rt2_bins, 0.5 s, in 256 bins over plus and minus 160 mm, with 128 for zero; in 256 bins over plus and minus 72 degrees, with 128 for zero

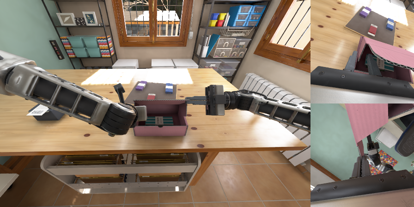R 452 -127 209, 0 100 1, -68 1 -73, 2. L 465 85 141, 79 1 -61, 5 -100 5, 30. Base. Head 0 38. Camera 126 0 449, 79 0 -62, 0 -100 0

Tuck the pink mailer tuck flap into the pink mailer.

0 128 128 128 128 128 128 255 140 188 134 123 139 114 142 128 128 128 128 128
